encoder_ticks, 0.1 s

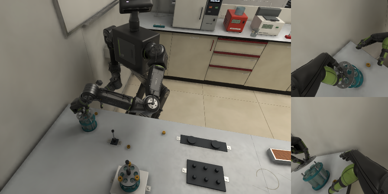R joints -5 9 -53 115 -68 -65 136, 414 -7 56, 79 48 -37, 56 -81 16, 96, tips 15 -12 123, 21 106 124, 4 106 125, -13 107 122, -28 104 102. L joints 59 31 -48 93 74 -79 -17, 515 83 136, -1 0 -100, -41 91 1, 1, tips 17 -35 124, 16 -58 125, 7 -45 63, -10 -43 56, -22 -42 51. Torso joints 451. Base. Camera 726 740 824, -54 -49 -69, -68 73 1
1993,2149,1445,3357,1278,1306,3600,96,15,-12,123,21,106,124,4,106,125,-13,107,122,-28,104,102,2715,2401,1502,3111,2895,1153,1849,1,17,-35,124,16,-58,125,7,-45,63,-10,-43,56,-22,-42,51,451,0,0,2048

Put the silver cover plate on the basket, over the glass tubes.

1993,2150,1445,3357,1278,1306,3600,96,15,-12,123,21,106,124,4,106,125,-13,107,122,-28,104,102,2697,2400,1497,3107,2883,1172,1838,0,19,-51,118,19,-42,119,7,-44,63,-10,-43,56,-21,-41,52,451,0,0,2048
